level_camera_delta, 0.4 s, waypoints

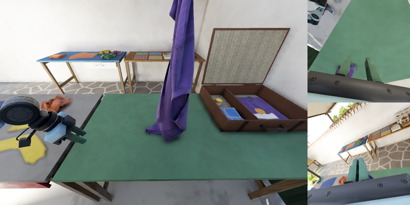R 97 -119 375, -40 17 90, 89 32 34, 3. L -308 393 250, 34 93 17, -51 3 86, 34. Base. Head 0 39. Camera 1382, 0 63 78, 100 0 0

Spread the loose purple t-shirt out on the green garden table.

R500499500500500500499 L500500500 B500500500
